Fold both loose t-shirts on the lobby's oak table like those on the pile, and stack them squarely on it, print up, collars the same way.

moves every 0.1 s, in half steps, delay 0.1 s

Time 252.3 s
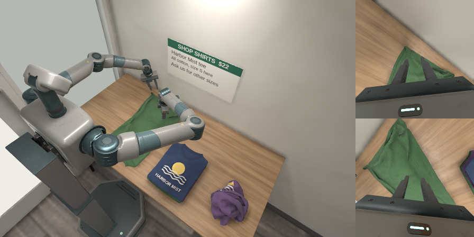C551 R480792490493598519520520404043e526712403 L461798567518597515597481512043e375704523

R392472417487452494500 L502480476513546512500
R394474418489452493500 L500482477513544512500
R397476419489454493500 L500482478512544510500e512482498
R400478422489456493500 L502484478512542508500
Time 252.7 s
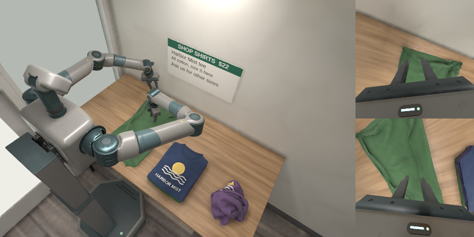C551 R466788478492599512543514411043e525708406 L461796563515597517598487489043e376701523

R406478426491458493500 L502484478514540508500
R412480431491460493500 L500486478513536506500
R416482436493464492500 L501486480513534506500
R424482441493466492503 L499488481510532505500
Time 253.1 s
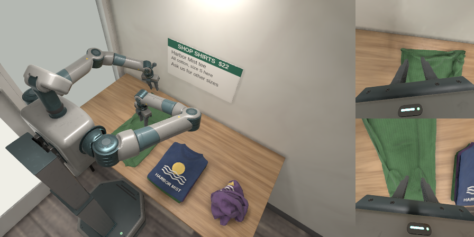C551 R451785466494600505563508423043e521706413 L462794560515597521594493466043e375697523

R431484447495470493500 L500490483510528505500
R439486452496472495500 L501490485510524503500
R448488458496478495500 L501492487507520502500
R457490465497482497500e474490533 L502492489507518502503
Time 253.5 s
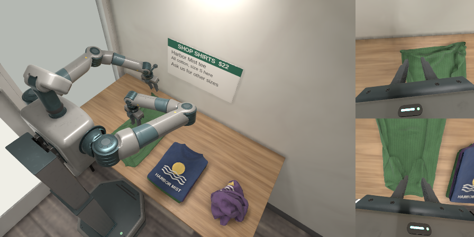C551 R438783457498600502577502436046e516705420 L462792558516596524586498450043e374695524

R469492473497486497500 L501494491504514500500
R478496482 L500496494504510500500
R487498488499494498500
hold
